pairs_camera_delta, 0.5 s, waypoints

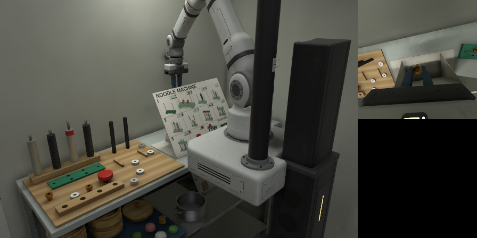R -10 -154 1431, 2 94 34, 82 -21 53, 22. Base. Camera 594, -3 -94 -35

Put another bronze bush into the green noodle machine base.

position x=+163 y=-96 z=+74 rotation rx=-0.2 ry=-7.9 rz=-2.8 grip=-22
